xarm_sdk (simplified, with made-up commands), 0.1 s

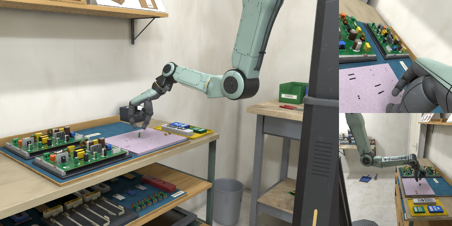R 594 -79 80, 5 3 -100, 93 37 6, 8, tips 20 37 148, 21 75 149, 8 52 89, -13 48 79. Base. Camera -158 1022 418, 47 -86 -21, -87 -49 1
arm.set_servo_cartesian([593.6, -79.0, 80.1, 176.6, -0.6, 111.8])
arm.set_gripper_position(58)
arm.move_thumb(19.6, 36.7, 148.0)
arm.move_index(20.9, 75.0, 149.3)
arm.move_middle(8.1, 52.2, 88.9)
arm.move_ring(-13.3, 48.2, 79.0)
base.move(0.0, 0.0, 0.0)

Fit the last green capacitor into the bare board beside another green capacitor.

arm.set_servo_cartesian([594.2, -100.9, 74.0, 176.5, -0.2, 107.3])
arm.set_gripper_position(41)
arm.move_thumb(19.6, 39.7, 148.0)
arm.move_index(20.9, 73.0, 149.3)
arm.move_middle(8.1, 52.2, 87.9)
arm.move_ring(-13.3, 48.2, 78.0)
